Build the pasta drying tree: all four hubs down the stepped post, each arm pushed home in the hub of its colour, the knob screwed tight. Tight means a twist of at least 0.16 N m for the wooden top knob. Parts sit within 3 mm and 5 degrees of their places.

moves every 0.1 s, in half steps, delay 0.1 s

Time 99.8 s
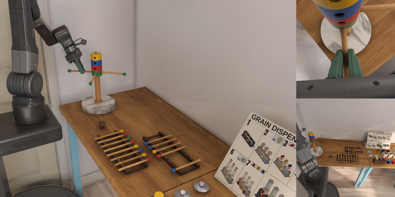C526 R415646633540591498494500400009e368524577

hold
hold
hold
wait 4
R494488499
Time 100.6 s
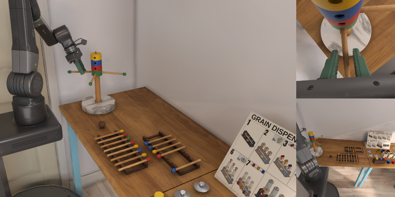C526 R415646633540591498494500400026e368524578

R487474499500502500500
R487462485500506500500
R494458469499514502500
R510456443499530502500
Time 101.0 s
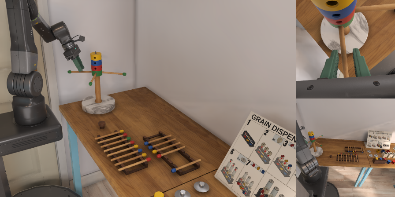C526 R413640631540591496491500400026e367524572

R526458417500544500500
R536462400502554501500
R541466393502560501500
R547476394499564502500
